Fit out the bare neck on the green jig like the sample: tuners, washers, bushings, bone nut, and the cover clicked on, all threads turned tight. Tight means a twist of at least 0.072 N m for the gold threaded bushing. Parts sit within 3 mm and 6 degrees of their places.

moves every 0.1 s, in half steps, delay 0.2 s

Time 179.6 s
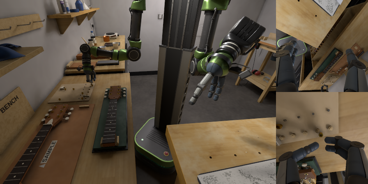C534 R411630476510600502502498600014t500484629i512515631m488515631e492579496 L558572344477596483423471443126t500575645i512426647m488426647e589579429

R502506500
hold
hold
hold
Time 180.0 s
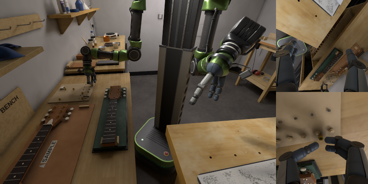C534 R411633475509600502503498600014t500484629i512515631m488515631e492579496 L559572344477596483423471443126t500575645i512426647m488426647e589579429

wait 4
R500504502
R498508502
R498512502
R498512502498500502500
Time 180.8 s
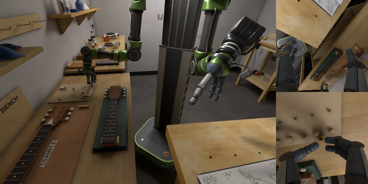C534 R411634475509600502502498600014t500484629i512515631m488515631e492579496 L559572344477596483423471443126t500575645i512426647m488426647e589579429

hold
hold
R502502500500500500500
hold
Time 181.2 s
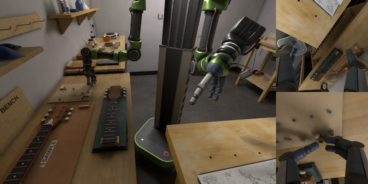C534 R410635476508600501502499600014t500484629i512515631m488515631e492579496 L558572344477596483423471443126t500575645i512426647m488426647e589579429

Rt500505500i500494500m500495500
hold
Rt500505500i500494499m500495500
Rt500505500i500494499m500495500
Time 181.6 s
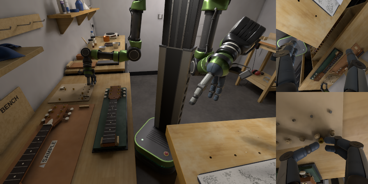C534 R410635475509600501502498600009t500486629i512512631m488513631e492579496 L559572344477596483423471443126t500575645i512426647m488426647e589579429

Rt500499500i500499500m500495500
Rt500501500i500499499m500497500
Rt500502499i500497498m500500499
Rt500503498m500500499
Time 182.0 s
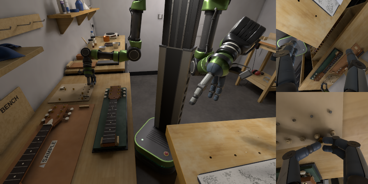C534 R410635475509600501502498600002t500489630i512509631m488506631e492579496 L559572344477596483423471443126t500575645i512426647m488426647e589579429

Rt500504498i500496498
hold
Rt500503499
hold
